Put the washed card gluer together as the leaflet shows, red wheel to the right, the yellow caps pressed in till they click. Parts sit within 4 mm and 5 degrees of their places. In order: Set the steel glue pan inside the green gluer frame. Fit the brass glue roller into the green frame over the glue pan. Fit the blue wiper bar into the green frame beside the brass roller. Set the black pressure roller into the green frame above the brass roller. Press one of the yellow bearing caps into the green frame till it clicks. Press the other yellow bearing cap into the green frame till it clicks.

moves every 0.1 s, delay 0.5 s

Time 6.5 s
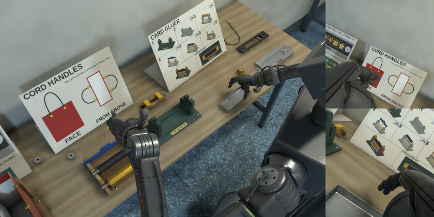C555 R587808489480598491432493573074t513496605i520582605m505584605r492534555l482532550e677729469 L475712390523557579597484484081t513510603i518411604m503411605r489410602l476412586e509715286

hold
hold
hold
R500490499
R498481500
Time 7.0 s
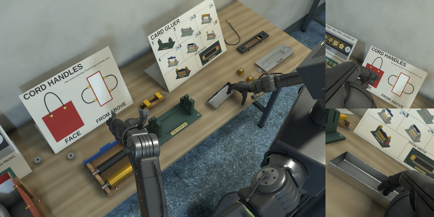C555 R587818488480598491432493573074t513496605i520583606m505582605r492534555l482533550e675738464 L475712390523557579597484484081t513510603i518411604m503411605r489410602l476412586e509715286

R492475502500499500500
R484475504
R475480507500498500500
R469487508
R467494509500498500500
R468500509500498500500
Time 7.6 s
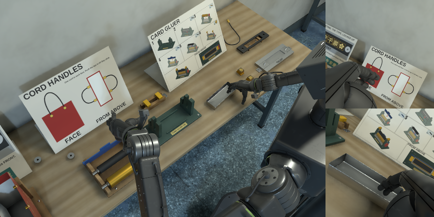C555 R587815489480598491432493573074t513496605i520583606m505582605r492534555l482533550e676737465 L475712390523557579597484484081t513510603i518411604m503411605r489410602l476412586e509715286

R477511506
R487521503
R495525500
R499523500
R501516499
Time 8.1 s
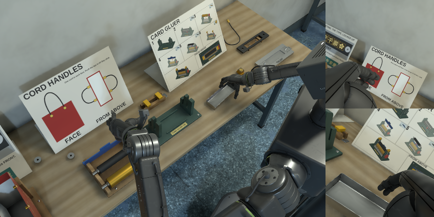C555 R574809492481598490430493571074t513496605i520583606m505582605r492534555l482533550e668738471 L475712390523557579597484484081t513510603i518411604m503411605r489410602l476412586e509715286

hold
R501503500
hold
hold
hold
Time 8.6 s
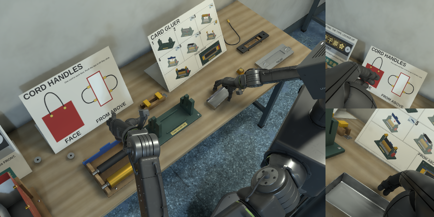C555 R571817493481598490429493570074t513496605i520583606m505582605r492534555l482533550e664744469 L475712390523557579597484484081t513510603i518411604m503411605r489410602l476412586e509715286

Rt500505500i500496500m500495500
hold
Rt500504500i500496500m500495500
Rt500504500i500496500m500495500
Rt500504500m500495500
Rt500504500i500496500m500495500
Rt500504500i500496500m501500500
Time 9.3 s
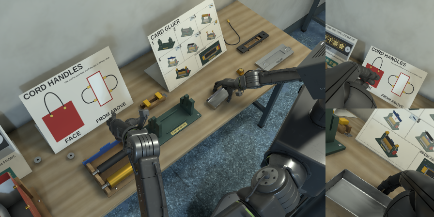C555 R571819493481598490429493570069t513499605i520580606m505580605r492534555l482533550e663745468 L475712390523557579597484484081t513510603i518411604m503411605r489410602l476412586e509715286

Rt500504500m500501500
Rt500499500i500501500
Rt500505500i500498500m500496500
Rt500512500i500495500m500493499r500500498l501500498
Rt501517499i500492500m500491499
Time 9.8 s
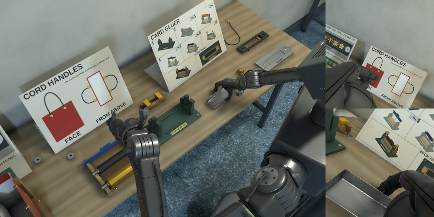C555 R571819493481598490429493570058t513504605i520575606m505574605r492534555l482533550e663745468 L475712390523557579597484484081t513510603i518411604m503411605r489410602l476412586e509715286

R500498499r500500497l501500498
R500497499t501517499i499492500m500491499l500500498
R500492499r500500498l500500498
R501484500r500500498l500500498e503489508
R501472500t501517498r500500498e506480513
R501457501r500500498l500500498
R499445503
R497436505500502500500r500501498l500501498
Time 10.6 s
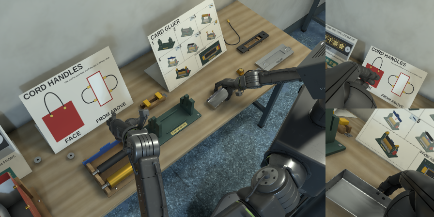C555 R571818493481598490429493570053t513507605i520573606m505572605r492534552l482533547e663745468 L475712390523557579597484484081t513510603i518411604m503411605r489410602l476412586e509715286

R495435509500504500500
R495438513500505500500
R495448515500505500500
R495462515499505500500r500501499l500501499
R497476512499504500500
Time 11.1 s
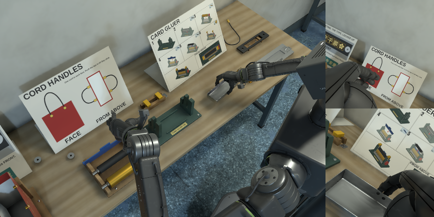C555 R570801494481598491430493571053t513507605i519573606m505572605r492534549l482534544e666733475 L475712390523557579597484484081t513510603i518411604m503411605r489410602l476412586e509715286

hold
hold
R501498500
hold
hold
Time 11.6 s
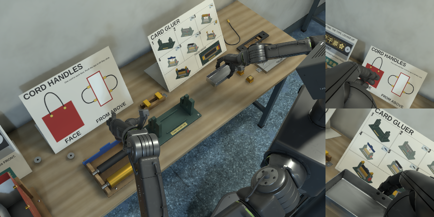C555 R568782499480598491435493575053t513507605i519573606m505572605r492535548l482535543e666722481 L475712390523557579597484484081t513510603i518411604m503411605r489410602l476412586e509715286

B501503500
B503510500
B507521500
B511533501
B515543501
B517551501
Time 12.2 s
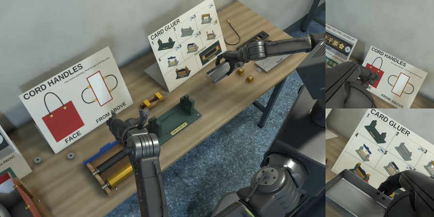C555 R568780501480598491436494576053t513507605i519573606m505572605r492535547l482535543e665721481 L475712390523557579597484484081t513510603i518411604m503411605r489410602l476412586e509715286

L499500497 B519557501
Rt500516499i500492500r499501500 B520561501
B521563501
B520562501
B519559501
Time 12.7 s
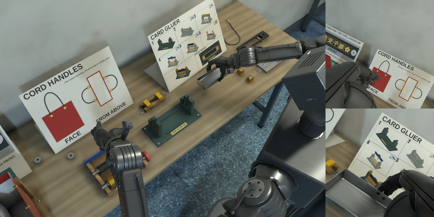C555 R555780490480598491436494576053t513507605i519573606m505572605r492535547l482535543e654721473 L462712380522557579597484484081t513510603i518411604m503411605r489410602l476412586e499715277

B518554501
B516547501
B512537500
B509527500
B505516500
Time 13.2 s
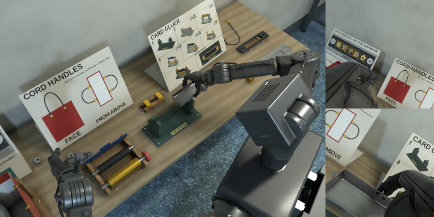C555 R527780468480598491435494576053t513506605i520572606m506572605r491536547l482535543e627721451 L435712357522557579597484484081t513510603i518411604m503411605r489410602l476412586e473715255

hold
hold
hold
hold
hold
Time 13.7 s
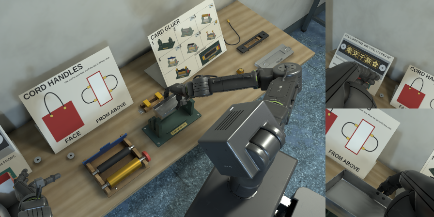C555 R510780454480598491435494576053t513506605i520572606m506572605r491536547l482535543e609720436 L417712342522557579597484485081t513510603i518411604m503411605r489410602l476412586e454715240

hold
hold
hold
hold
R503506502499500500500t502517498
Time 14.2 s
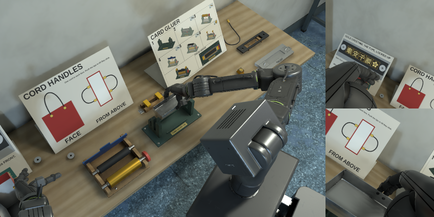C555 R510781454480598491435494576053t513506605i520572606m506572605r491536547l482535543e607721435 L418712343522557579597484485081t513510603i518411604m503411605r489410602l476412586e453715239

R504512504
R504518506498501500500
R505521506
R504524505
R503529503499500500500
